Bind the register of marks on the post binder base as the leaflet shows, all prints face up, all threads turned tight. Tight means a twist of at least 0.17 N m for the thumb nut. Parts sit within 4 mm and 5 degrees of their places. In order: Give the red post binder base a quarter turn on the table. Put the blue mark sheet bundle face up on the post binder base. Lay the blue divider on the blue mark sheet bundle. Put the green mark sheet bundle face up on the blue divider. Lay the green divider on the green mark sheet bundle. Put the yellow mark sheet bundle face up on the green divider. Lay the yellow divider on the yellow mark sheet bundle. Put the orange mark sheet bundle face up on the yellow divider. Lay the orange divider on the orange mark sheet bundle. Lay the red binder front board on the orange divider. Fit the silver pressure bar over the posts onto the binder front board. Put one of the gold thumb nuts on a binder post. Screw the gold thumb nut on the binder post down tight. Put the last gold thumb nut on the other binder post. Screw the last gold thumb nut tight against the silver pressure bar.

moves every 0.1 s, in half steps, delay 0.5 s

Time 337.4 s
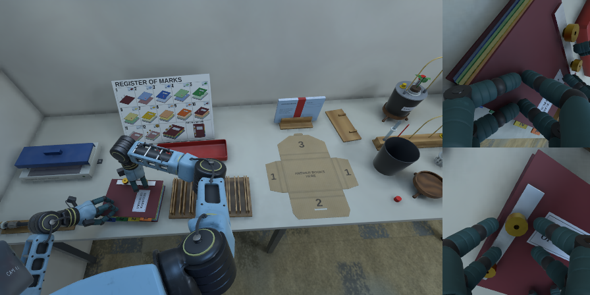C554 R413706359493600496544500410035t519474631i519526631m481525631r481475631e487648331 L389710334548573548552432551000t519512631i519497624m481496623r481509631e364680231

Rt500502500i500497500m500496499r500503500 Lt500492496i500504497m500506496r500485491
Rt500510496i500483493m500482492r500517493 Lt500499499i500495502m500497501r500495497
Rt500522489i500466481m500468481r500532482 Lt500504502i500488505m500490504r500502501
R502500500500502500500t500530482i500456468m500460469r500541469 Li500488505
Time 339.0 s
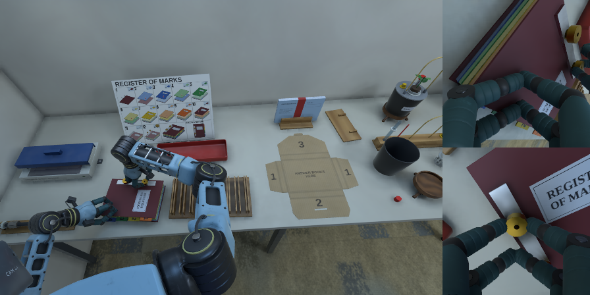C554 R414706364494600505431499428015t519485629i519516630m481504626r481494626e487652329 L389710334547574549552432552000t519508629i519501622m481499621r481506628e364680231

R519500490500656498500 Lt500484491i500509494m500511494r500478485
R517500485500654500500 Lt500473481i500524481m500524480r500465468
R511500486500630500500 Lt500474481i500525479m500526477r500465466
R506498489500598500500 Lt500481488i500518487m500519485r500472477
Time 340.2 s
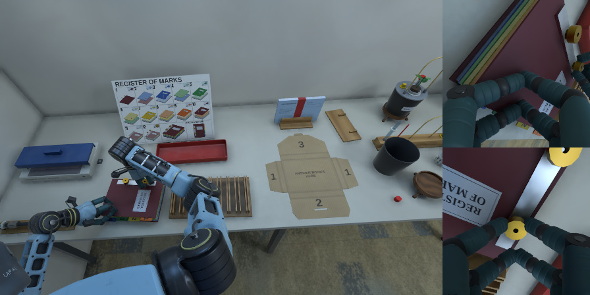C554 R420706362508600503461500592014t519485629i519515630m481504626r481494626e482661322 L389710334548573548552432551000t519510629i519501622m481499621r481507629e364680231

Rt500522490i500466479m500476484r500524484 Lt500471479i500526478m500527476r500463464
Rt500510496i500484493m500489494r500511494 Lt500478485i500520484m500522482r500468472
Rt500499500i500501500m500501500r500499500 Lt500484490i500513490m500515489r500475481
Rt500497500i500503500m500503500r500497500 Lt500490495i500506496m500508495r500482489
Rt500496500i500504500m500504500r500496500 Lt500496499i500497501m500501501r500490496
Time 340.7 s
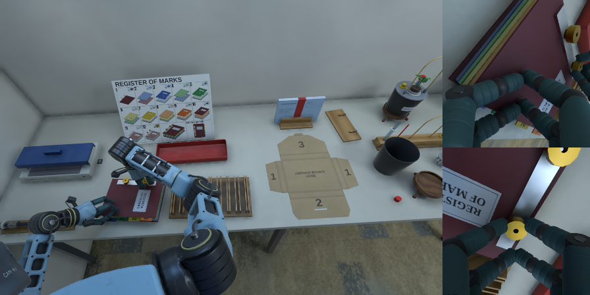C554 R420706362508600503461500592014t519485629i519515630m481504626r481494627e482661322 L389710334548573548552432551000t519509630i519500622m481499622r481507630e364680231

Rt500492501i500507500m500513502r500488502 Lt500502502i500489505m500492505r500499501
Rt500490501i500508500m500515503r500487503 Lt500504502i500486506m500490506r500502502
Rt500493501i500506500m500514503r500487503 Lt500503502
R498498500500498500500t500499500i500503500m500510502 Lt500499500i500491505m500494505r500496499
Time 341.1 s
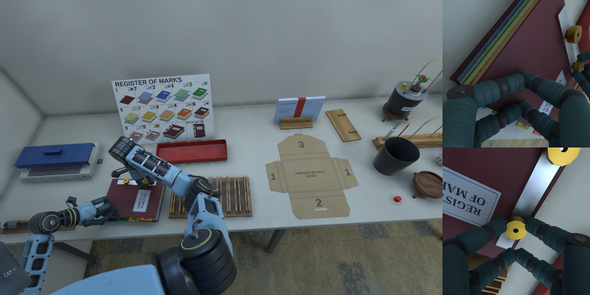C554 R420706362508600503462500592018t519483629i519517630m481505627r481493627e482661322 L389710334548573548552432551000t519508629i519501621m481499621r481506629e364680231

R497498504500466500500t500502501m500506502r500495502 Lt500484491i500509495m500511494r500478485
R496498507500428500500r500497501 Lt500473482i500523483m500524481r500465469
R498500508500424500500m500502501 Lt500474481i500524480m500525478r500465466
R501500504500448500500r500499500 Lt500481488i500517487m500518486r500471477
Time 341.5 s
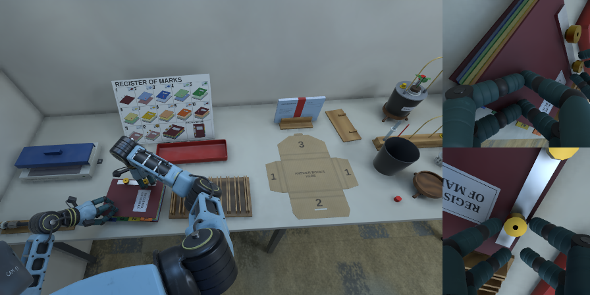C554 R421706362508600503462500592034t519474630i519524631m481517629r481482629e482661322 L389710334548573548552432551000t519512631i519499622m481498621r481509631e364680231

Lt500487493i500510493m500512492r500478485
R500500500 Lt500493497i500502499m500504498r500486493
Lt500499501i500493504m500496504r500494499
Lt500504503i500486506m500490506r500502502
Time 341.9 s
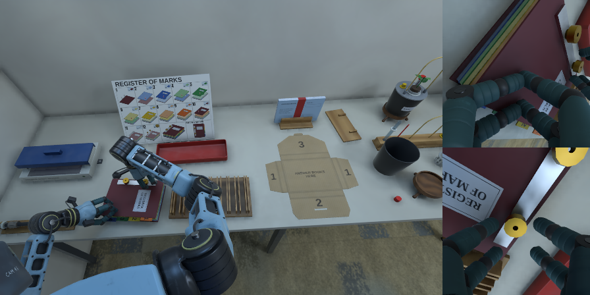C554 R421706363507600505442500582035t519475631i519526631m481525631r481476631e483660323 L389710334548573548552432551000t519508629i519501621m481499621r481506629e364680231

Lm500490506r500501502
hold
Lt500493497i500497502m500499501r500489495
Lt500480488i500514492m500515490r500473480
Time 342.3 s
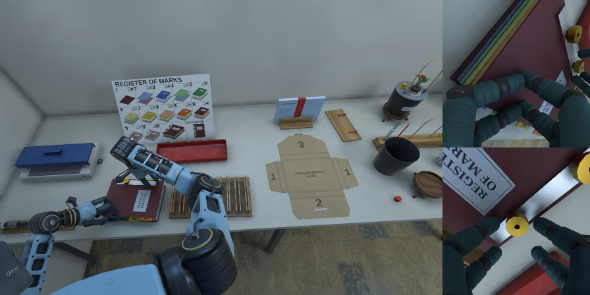C554 R421706363506600506430500571034t519475631i519526631m481525631r481475631e484659324 L389710334548573548552432551000t519509629i519501621m481499621r481507629e364680231

Rt500509500i500493501m500492500r500508500 Lt500470478i500526479m500526476r500463463
Rt500512500i500489501m500488500r500512500 Lt500476484i500522484m500522482r500467470
Rt500506500i500489501 Lt500482489i500515490m500516489r500474480
Rt500503500i500494500m500495500r500505500 Lt500489494i500508496m500509495r500481488
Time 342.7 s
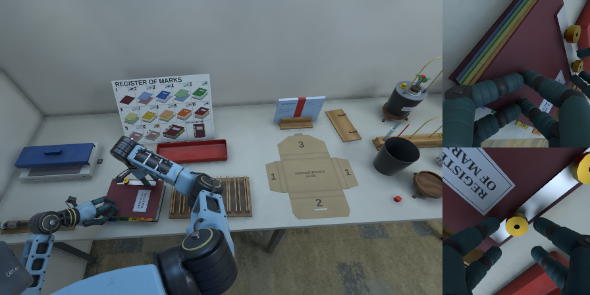C554 R421706363506600506430500571034t519475631i519526631m481525631r481475631e484659324 L389710334548573548552432551000t519511631i519499622m481498622r481508631e364680231

Rt500504498i500496498m500498499r500502499 Lt500495498i500500501m500501501r500489495
Rt500513495i500484493m500487494r500513494 Lt500501501i500491505m500493505r500498501
R502500498500512500500t500519491i500474487m500477488r500523488 Lt500503502i500487506m500490506r500501502
R506500493500552500500t500520491i500473486m500478488r500522488e496504497 Li500487506m500490506
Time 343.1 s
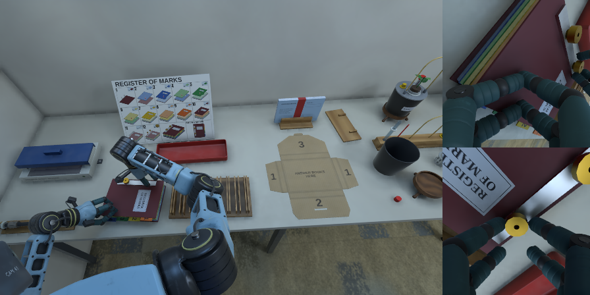C554 R420706363506600506430500571020t519483632i519519632m481516631r481484631e484659324 L389710334548573549552432551000t519508629i519501621m481499620r481506629e364680231

R508500489500580500500t500519492i500473487m500485492r500515492
R506500491500570500500 Lt500493497i500498501m500501501r500488494
Lt500480488i500515491m500516490r500471479
Rt500517493r500514493 Lt500472479i500525478m500526477r500462463
R507500504500506500500t500516493i500474487m500487493r500513493 L504510499t500477484i500521483m500522482r500467470
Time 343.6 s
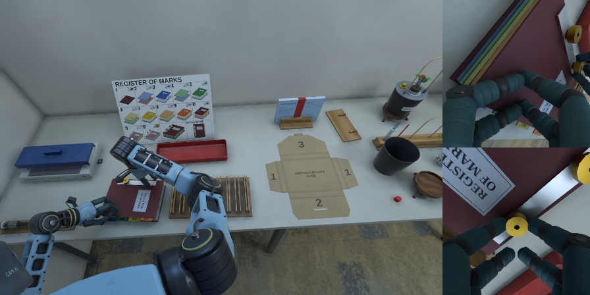C554 R421706363506600506432500574017t519485631i519517631m481506627r481494627e484660323 L389710334548573549552432551000t519511631i519500622m481499621r481509631e364680231

Rt500515494i500475489m500488494r500512494 Lt500483490i500514490m500515489r500473480
Ri500476489m500489494r500511494 Lt500489495i500506496m500508495r500481488
Lt500495499i500498501m500501501r500488495
Rt500513495i500479491m500490495r500510495 Lt500502502i500489505m500493505r500497500
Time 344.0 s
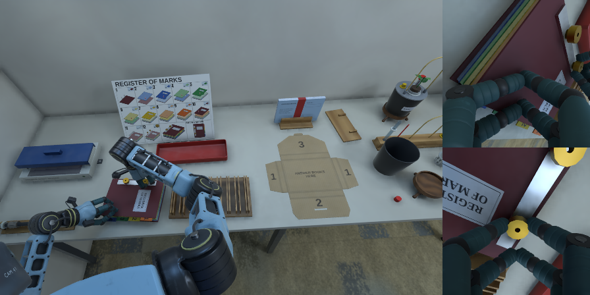C554 R421706362508600503461500592015t518486630i519517631m481505627r481495627e483661322 L389710334548573549552431551000t519508629i519501621m481500621r481507630e364680231

Rt500505498i500491497m500496498r500504498 Lt500504502i500486506m500489506r500501502
Rt500499500i500501500m500501500r500499500 Lt500503502
Rt500497500i500503500m500503500r500497500 Lt500499500i500491504m500494504r500496499
Rt500496500i500504500m500504500r500496500 Lt500484492i500509495m500510494r500477485
R504500501t500491500i500509500m500513502r500487502 Lt500473481i500523482m500523481r500465468
Rt500490500i500507500m500514503r500486503 Lt500476483
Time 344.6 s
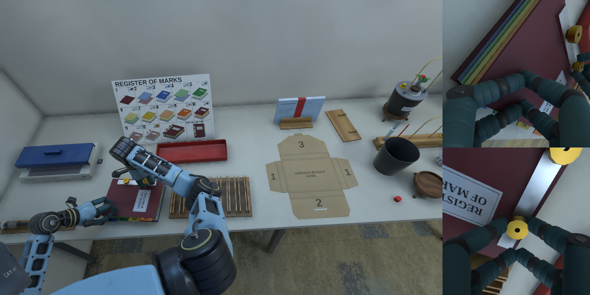C554 R421706362508600503462500592016t518486631i519517631m481506627r481494627e483661322 L389710334548573548552432551000t519510631i519500621m481499621r481508630e364680231

Rt500494500i500503500m500513503r500487503 Lt500483490i500515490m500516489r500474480
Rm500509502r500491502 Lt500489495i500508496m500509495r500481488
Rt500501500 Lt500496499i500499501m500501501r500489496
R500500500500498500500 Lt500502502i500491505m500493505r500498501
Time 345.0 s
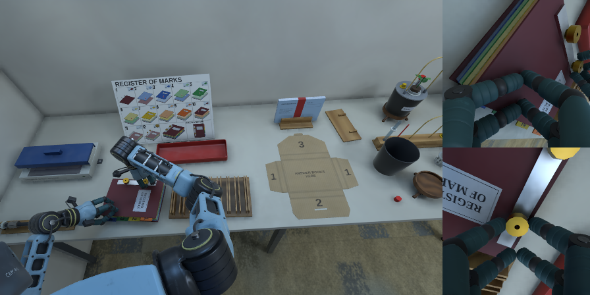C554 R422706362508600503462500593024t518481631i519521631m481509628r481491628e483661322 L389710334548573548552432551000t519508630i519500621m481499621r481506630e364680231

R497500504500464500500 Lt500504502i500487506m500490506r500501502
R494500509500424500500m500501500r500499500 Lt500503502i500487506m500490506
R496498511500420500500 Lt500499499i500491504m500494504r500496498
R496498507500446500500 Lt500484491i500509495m500510494r500478485
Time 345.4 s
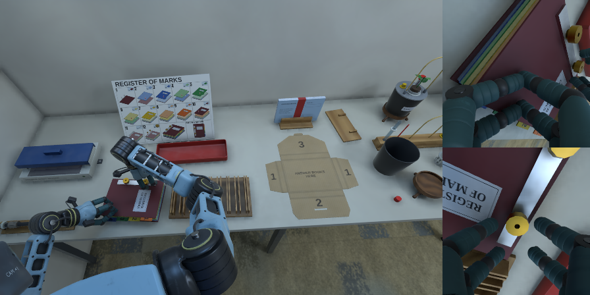C554 R422706362508600503462500593036t518474631i519526632m481523631r481477631e483661322 L389710334548573548552432551000t519508629i519500621m481499620r481507629e364680231

Lt500473482i500523483m500523481r500465469
Lt500475483i500523482m500524480r500465468
Lt500482489i500517489m500517488r500472478
Lt500488494i500509495m500510494r500479487
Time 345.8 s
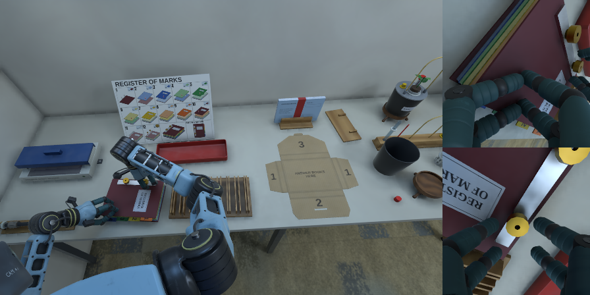C554 R421706363507600505442500581035t518475631i519526632m481525631r481475631e484659324 L389710334548573549552432551000t519512632i519499622m481498622r481509631e364680231

Lt500494498i500501500m500503500r500487494
Lt500500501i500493504m500495504r500496499
Lt500504502i500487506m500490506r500501502
Lt500503502m500490506r500501502
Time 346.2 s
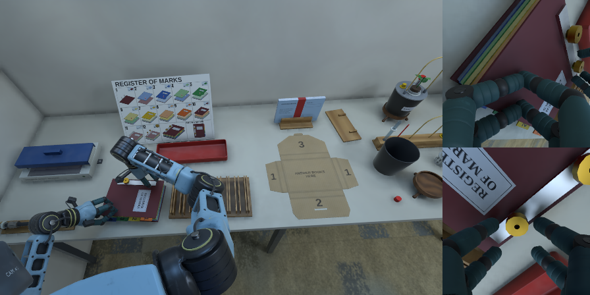C554 R421706364506600506429500571035t518475631i519526632m481525631r481475631e484659324 L389710334548573548552432552000t519508629i519500621m481499620r481507629e364680231

Lr500500501
Lt500489495i500503499m500504498r500484491
R500500502t500510500i500488499m500490500r500510500 Lt500477486i500519488m500519487r500469475
Rt500512500m500488500r500512500 Lt500472479i500526478m500526477r500463463
Rt500503499i500495498m500496499r500504499 Lt500478485i500521485m500521484r500468472
Rt500512495i500481492m500481492r500519492 Lt500484491i500514492m500514491r500475482
Rt500521489i500467482m500469482r500531482 Lt500490496i500506497m500507497r500482490
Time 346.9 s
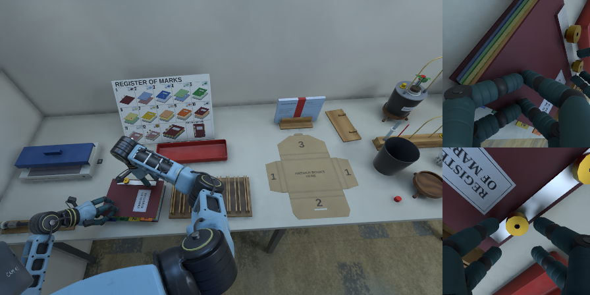C554 R421706364506600506429500571035t518475631i519526632m481525631r481475631e484659324 L389710334548573548552432551000t519510631i519499622m481498621r481508631e364680231

Rt500530483i500457470m500460471r500540471 Lt500496499i500498501m500499501r500490496
R503500496500520500500t500530483i500458470m500470477r500530477 Lt500503502i500489506m500491506r500499502
R506498491500560500500t500530483i500457469m500470477r500530477 Lt500504502i500487506m500489506r500501502
R508498489500580500500 Lm500490506
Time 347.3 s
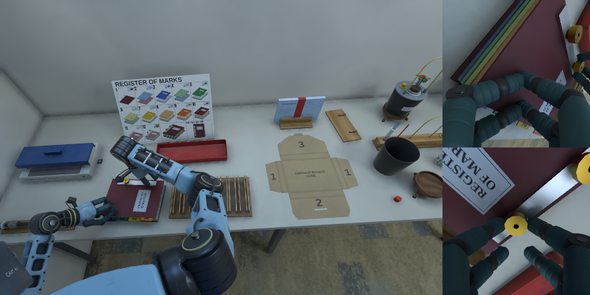C554 R421706364506600506429500571019t518482630i519517630m481515630r481485630e484659324 L389710334548573549552432551000t519508629i519501621m481500620r481507629e364680231

R506500491500564500500t501530483i500457468 Lt500497499i500493503m500496503r500494497
Lt500483490i500511493m500512493r500476483
Lt500478487i500518489m500518488r500470477
R495498495t501527484i500459470m500471478r500529478 Lt500482489i500515491m500515490r500474480
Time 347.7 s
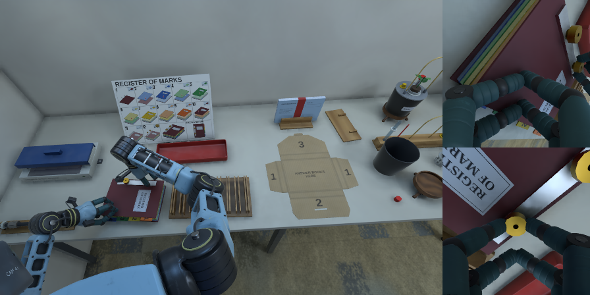C554 R421706363507600505437500578016t518484629i519516630m481505626r481495626e484659324 L389710334548573549552432551000t519511631i519500622m481499621r481509631e364680231

Rt501527485i500460471m500472479r500528479 Lt500490495i500507497m500507496r500482489
Lt500496499i500499502m500500502r500491496
Rt501526486i499460472m500473480r500527480 Lt500502502i500490506m500491506r500500501
Lt500503502i500488506m500490506r500502502
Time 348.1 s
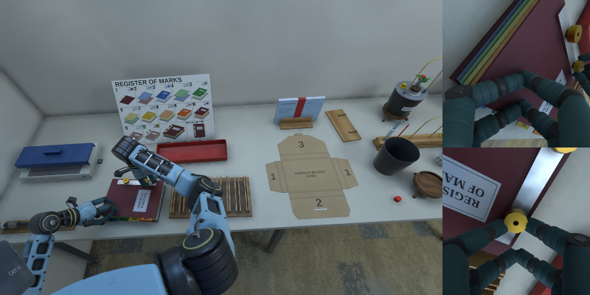C554 R422706363508600504461500592014t517485629i519515630m481505626r481495626e483661322 L389710334548573548552432551000t519508629i519500621m481499620r481506629e364680231

Rt501522489i499465478m500476484r500524484 Lm500490506
Rt501510496i500484493m500489494r500511494 Lt500499499i500492504m500494504r500496498
Rt500499500i500501500m500501500r500499500 Lt500494497i500498502m500498502r500491495
Rt500497500i500503500m500503500r500497500 Lt500493497i500499502m500500502r500490495
Rt500496500i500504500m500504500r500496500 Lt500495498m500499502r500492496
Rt501492500i500507500m500512502r500488502 Lt500501501i500490506m500491506r500501501
Rt501491501i500507500m500514503r500486503
Rt501495502m500513504r500487504 Lt500501501
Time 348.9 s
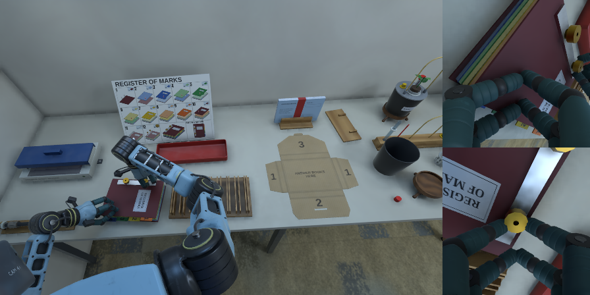C554 R422706363508600504461500592015t517484629i519516630m481505626r481495626e483661322 L390710334548573548552432551000t519511631i519499622m481498621r481508631e364680231

R500500500500498500500i500502500m500509503r500491503 Lr500499500
R497500504500466500500m500506502r500494502 Lt500490495i500502499m500503499r500485492
R494500509500426500500 Lt500487493i500507496m500507496r500481488
R494500509500422500500 Li500505497m500506497r500483490
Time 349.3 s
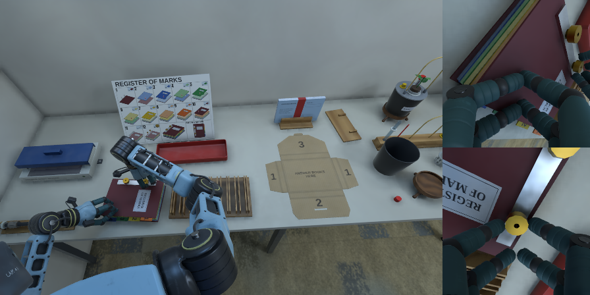C554 R422706362508600504461500592028t518478630i519522630m481513627r481487627e483661322 L389710334548573549552431551000t519510631i519500623m481499622r481509631e364680231

Lt500497498i500496502m500497502r500493497
Rr500499500 Lt500502502i500489506m500490506r500501502
Li500488506
R500500500500498500500 Lt500501501r500500501
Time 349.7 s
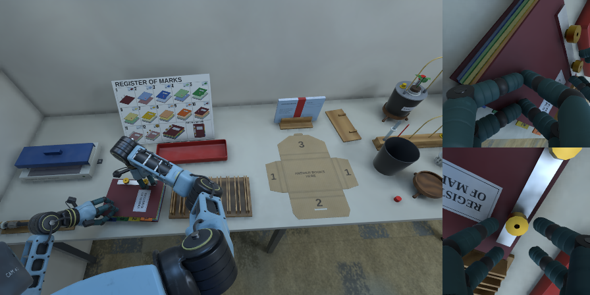C554 R421706362508600504453500588035t518474631i519526631m481524631r481476631e483660323 L389710334548573549552432551000t519509630i519500623m481499622r481507631e364680231

Lt500497499i500493504m500494504r500495498
Lt500485491i500510493m500510493r500477484
Lt500482489i500514490m500515490r500473480
Lt500484490i500512491m500513491r500475482
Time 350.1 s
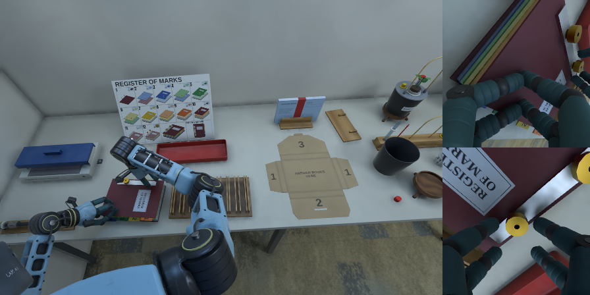C554 R421706363506600506430500571035t519474632i519526631m481525631r481475631e484659324 L389710334548573549552432551000t519511631i519500623m481499622r481509631e364680231

Lt500491495i500504497m500506497r500483490
Lt500497499i500496502m500498502r500492497
Lt500504502i500487506m500490506r500502502
Lm500490506r500501502
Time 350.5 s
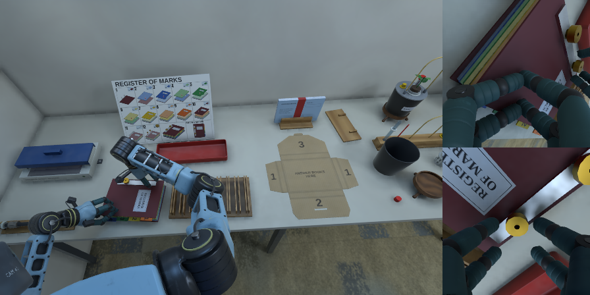C554 R421706364506600506429500571035t519474632i519526631m481525631r481475631e484659324 L389710334548573549552432551000t519508629i519501622m481499621r481507630e364680231

R500500502498500502500t500502499m500499500r500501500 Lt500503502
Rt500512499i500489500m500489500r500512500 Lt500496499i500494503m500497503r500492497
Rt500512500 Lt500493497i500497502m500498502r500490495
R500500500500498500500t500507500i500489500m500493500 Lt500492496i500499502m500500501r500490494
Rt500507497i500489496m500488495r500511495 Lt500494497r500491495
Rt500517491i500475487m500475487r500524487 Lt500501501i500490506m500491505r500501500
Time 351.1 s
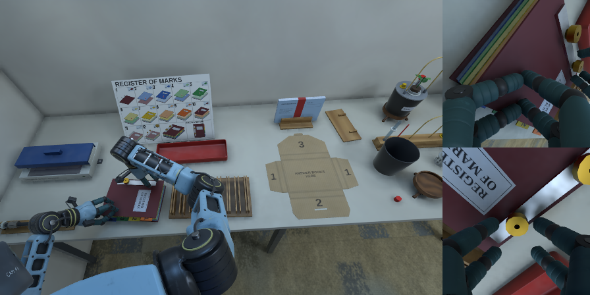C554 R421706364506600506429500571035t519475631i519526631m481525631r481475631e484659324 L389710334548573548552432551000t519512631i519499622m481498622r481509632e364680231

Rt500523487i500466479m500468480r500530480 Lr500501501
R503498496500528500500i500468481m500477485r500522485 Lt500501501
R506498491500568500500t500525488i500465479m500476485r500523485 Lm500491505
R506498489500580500500t500526487i500463477m500475483r500525483 Lt500493497i500498502m500499502r500490495
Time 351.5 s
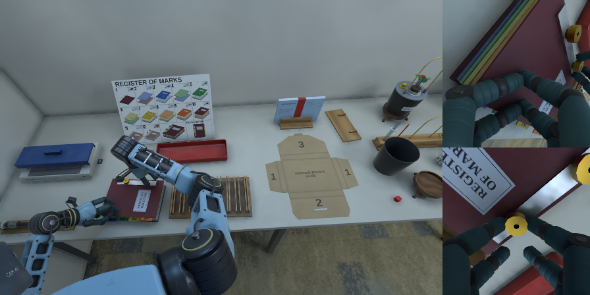C554 R421706364505600505429500570019t518483631i519518631m481514630r481487630e484659324 L389710334548573549552432551000t519509630i519500622m481499621r481507631e364680231

R506498493500560500500t501527486i500462475m500474481r500526482 Lt500492496i500500501m500500501r500488494
Rt502527486i500462476m500474482 Lt500492496i500501500m500501500r500488493
Rt501525487i500463477m500475483r500525483 Lt500499500i500491505m500492505r500499500
Rt500523488i500465478m500476484r500524484 Lt500501501i500489506m500490506r500500501
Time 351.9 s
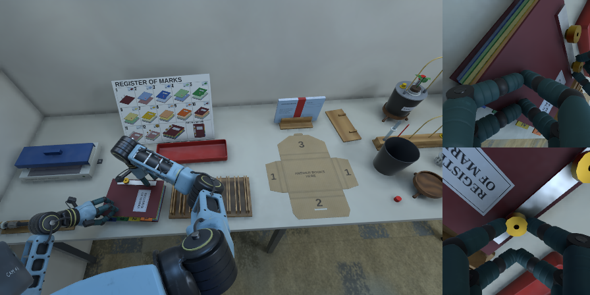C554 R421706363506600505438500579016t518484630i519516630m481505626r481495626e484660323 L389710334548573549552432551000t519511632i519499623m481498622r481509632e364680231

Rt500523489i500466479m500477485r500523485
Rt500522489i500466480m500478485r500522486 Li500489505r500499500
Li500490505m500491505
Rt500516493i500475488m500484491r500516491 Lt500491496i500501500m500501500r500487493
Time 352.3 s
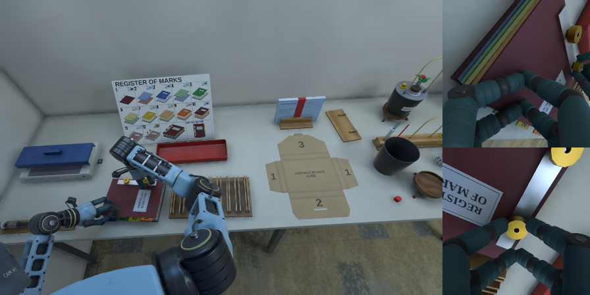C554 R421706362507600503460500592014t519486630i519516630m481505626r481495626e482661322 L389710334548573549552431551000t519510631i519501622m481499621r481508631e364680231

Rt500505499i500492498m500495498r500505498 Lt500485492i500508495m500509495r500479486
Rt500499500i500501500m500501500r500499500 Lt500489494i500504498m500505498r500483490
Rt500497500i500503500m500503500r500497500 Lt500497499i500494503m500496503r500494497
Rt500495499i500505499m500506500r500494500 Lt500502501i500488505m500490505r500501501
Rt500491500i500508499m500514502r500487502
Rt499490500i500507500m500515503r500486503 Lm500490505
Rt499495501i500504500m500513503r500488503 Lr500499500
R500500500500490500500m500508502r500492502 Lt500494497i500497501m500498501r500490495
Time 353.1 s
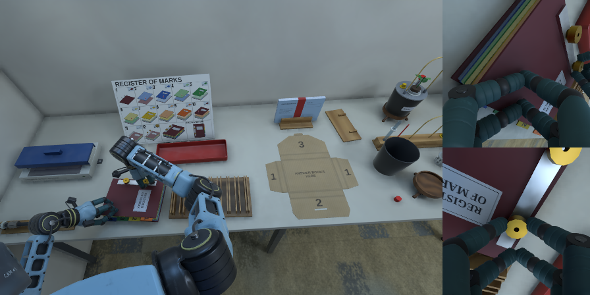C554 R421706362507600503461500592019t519483630i519518631m481506627r481493627e483661322 L389710334548573549552431551000t519509630i519501622m481500622r481507630e364680231

R497500505500454500500 Lt500493497i500498501m500500501r500489494
R496500509500424500500r500497501 Lt500493497i500499501m500501501r500489494
R498500510500432500500m500502501 Lt500501500i500490505m500492505r500500501
R499500506500458500500t500501500 Lt500501501i500489506m500491506
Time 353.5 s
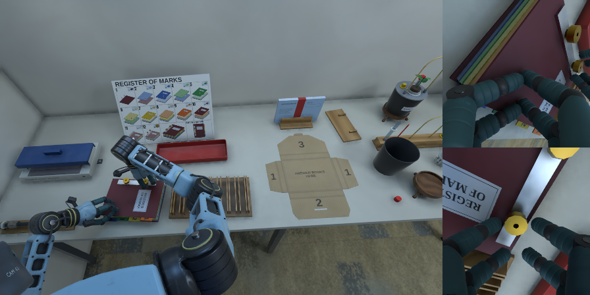C554 R422706362507600503461500592035t519474630i519525631m481519629r481481629e483661322 L389710334548573549552432551000t519511632i519499623m481498622r481509632e364680231

Lt500501501r500500501
Lm500491505
Lt500493497i500499501m500500501r500489494
Lt500487493i500506497m500507496r500481488
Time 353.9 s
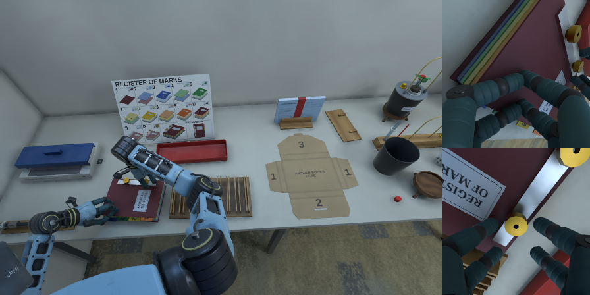C554 R421706363506600505439500579036t518474631i519526631m481524631r481476631e484660323 L389710334548573548552432551000t519509630i519500622m481499621r481507630e364680231

Lt500487493i500507496m500508496r500481488
Rt500502500i500499500m500497499r500502500 Lt500491495i500503498m500504498r500485491
Rt500511500i500489500m500487499r500512500 Lt500498499i500494503m500495503r500495498
Rt500511500m500488500 Lt500502501i500488505m500490505r500501501
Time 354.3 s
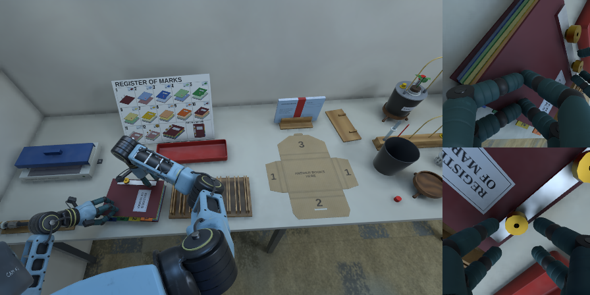C554 R421706364506600506430500571035t518475631i519526631m481526631r481475631e484659324 L389710334548573549552432551000t519511632i519499623m481498622r481509632e364680231

Rt500505500i500489500m500493500r500505500 Lt500502501
Ri500499500m500496500r500504500
Rt500509496i500488495m500489495r500512495 Lt500499500i500491504m500493504r500497499
Rt500520491i500473486m500474486r500527486 Lt500495498i500496502m500498502r500491496
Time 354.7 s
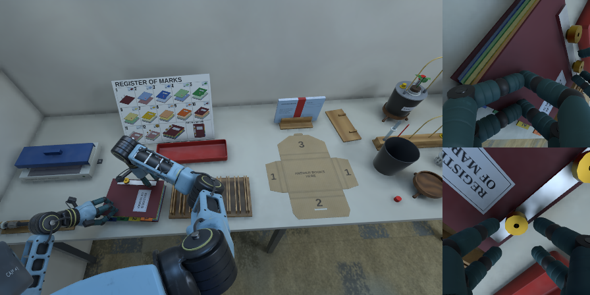C554 R421706364506600506430500571030t518478631i519524631m481523631r481477631e484659324 L389710334548573549552432551000t519509630i519500622m481499621r481507630e364680231

Rt500527486i500463477m500466477r500535477 Lt500494497i500498501m500499501r500490494
Rt500524488i500465479m500475483r500525483 Lt500494497m500500501r500491495
R500498498500508500500m500477484 Lt500501501i500489506m500491505r500501501
R502498498500518500500t501523489i500466480m500478485r500523485 Lt500502501
R503498496500524500500t501522489i500467481m500478486r500522486
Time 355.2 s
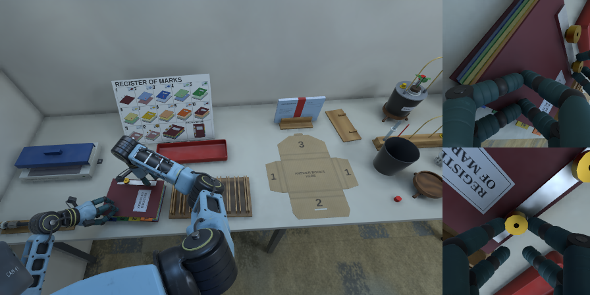C554 R421706364506600506430500571018t518484630i519518631m481510629r481490629e484659324 L390710334548573549552432551000t519511631i519499622m481498622r481508631e364680231

R503498496500526500500 Lt500499500i500491505m500493505r500497499
R503498496500520500500t501522490m500479487 Lt500488494i500505497m500506497r500482489
Ri500467482r500521487 Li500506496m500507496r500481488
Lt500489494i500505497
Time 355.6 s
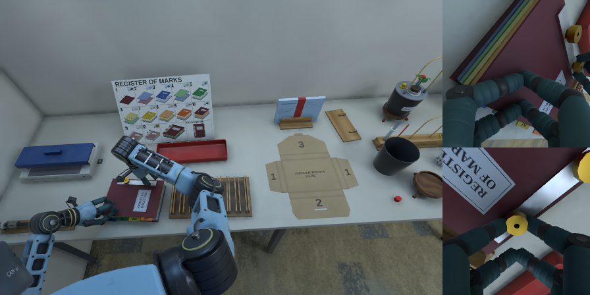C554 R421706364506600506431500573016t518485630i519517630m481505627r481495627e484660324 L390710334548573548552432551000t519510631i519500622m481498622r481508631e364680231

Lt500497499i500496502m500498502r500493497
Lt500503502i500488506m500490506r500502502
Rt501521491i500468483m500480488r500520488
Rt501520491
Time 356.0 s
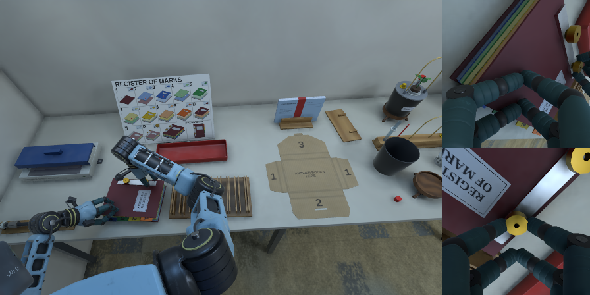C554 R422706363507600505441500580016t518485630i519517630m481505627r481495627e484660323 L389710334548573549552432551000t519509630i519500622m481499622r481507631e364680231

Rr500519488 Lt500496498i500494502m500496502r500493496
Ri500469484m500481489 Lt500493497i500498502m500499501r500490495
Rt501519491i500470484m500482489r500518489 Lt500493497i500499502m500500501r500490495
R500500498500506500500 Lt500499499i500493504m500494504r500498499
R500500498500514500500t501518492i500471485m500483490r500517490 Lt500501500i500490505m500491505r500501500
R501498496500520500500 Lr500501500
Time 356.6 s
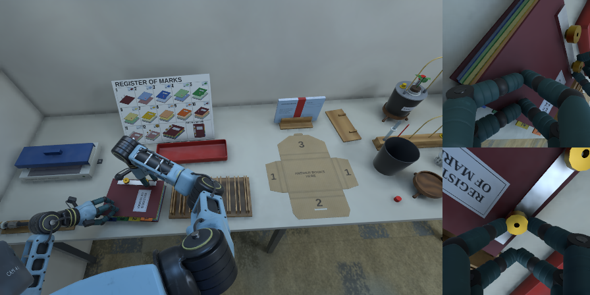C554 R422706363507600505441500581016t518485630i519517631m481506627r481495627e484660323 L389710334548573548552432551000t519509631i519500622m481498622r481507631e364680231

Re498496502
Li500490505r500499500
Lt500490496i500502499m500503499r500485492
R496500497500502500500 Lt500487494i500507497m500508496r500480489
Lt500489494i500506497m500507497r500483490
Ri500473486m500484491r500516491 Lt500497498i500496502m500498502r500493497
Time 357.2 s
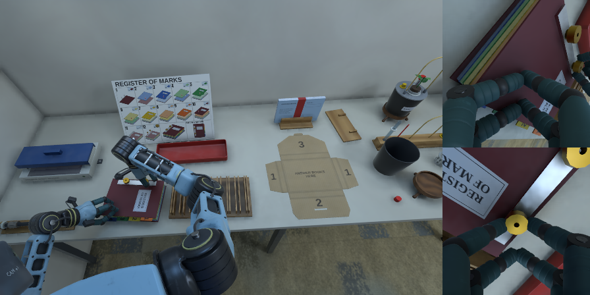C554 R422706363507600504447500585016t518485630i519517631m481506627r481495627e484660323 L389710334548573549552432551000t519511631i519499623m481498622r481509631e364680231

Lt500502501i500489505m500490505r500501501
hold
Lt500501501r500501501
Lt500496499i500495503m500497503r500494498
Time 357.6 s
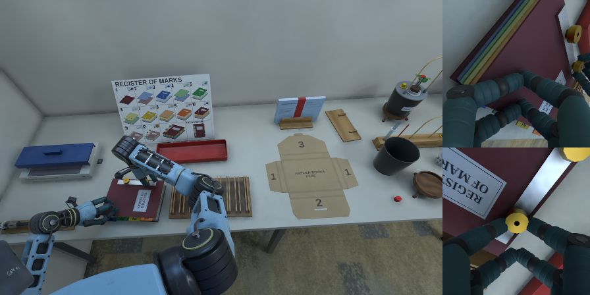C554 R422706363507600504450500586015t518485630i519517630m481506627r481495627e484660323 L389710334548573548552432552000t519509630i519500622m481499622r481507630e364680231

Lt500484491i500511493m500512492r500476484
Lt500482489i500514491m500515490r500473481
Lt500489494i500507496m500509495r500481488
Lt500496498i500498501m500500501r500491495
Lt500502502i500489505m500492505r500500501
Lt500503503i500488506m500490506r500502502
Lt500503501
Lt500497498i500494503m500496502r500494497
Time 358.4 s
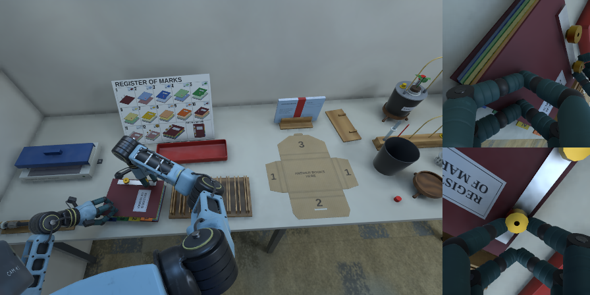C554 R422706363507600504450500586015t518485630i519517630m481506627r481495627e484660323 L389710334548573548552432552000t519509630i519500622m481499621r481507630e364680231

Lt500494497i500497503m500498502r500491496
Lt500493497i500498502m500499501r500490495
Lt500496499i500496503m500497503r500494497
Lt500501501i500489506m500491505r500501501
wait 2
Lt500496498i500495503m500497503r500493497
Rt500517493 Lt500489494i500505497m500506497r500482489
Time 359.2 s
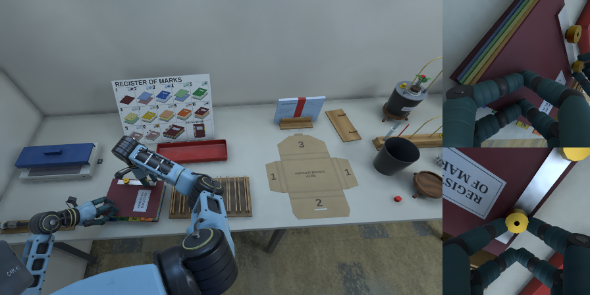C554 R422706363507600504450500586015t518485630i519517630m481506627r481495627e484660323 L390710334548573549552432551000t519511631i519500623m481498622r481509632e364680231

Lt500488494i500506497m500507497r500482489
Lt500490495i500504498m500506497r500484490
Lt500497499i500495503m500497502r500494497
Lt500502501i500488505m500490505r500502501
Lt500503501
Lt500502501
Lt500498499i500493503m500495503r500495498
Lt500493498i500498503m500499502r500491496
Lt500492496i500500502m500500501r500490495
Lt500494498i500499503m500499502r500492497
Lt500500501i500491506m500491505r500501501
Lt500500501i500490506
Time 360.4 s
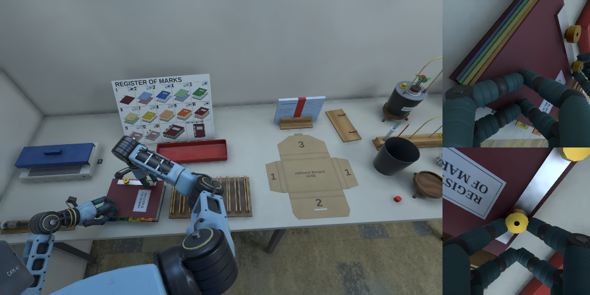C554 R422706363507600504450500586015t518485630i519517630m481506627r481495627e484660323 L390710334548573549552432551000t519511631i519499622m481498622r481508631e364680231

Li500490505
Lt500499499r500499500
Rt501511496i500482492m500490495r500510495
Rt500503499i500496499m500498499r500502499 Li500491505m500492505
Rt500498500i500502500m500501500r500498500 Lr500498499
Rt500497500i500503500m500503500r500497500
Rt500496500i500503500m500504500r500497500
Rm500503500
Lt500498499i500491505m500493505r500498499
Ri500499500m500505501r500493501
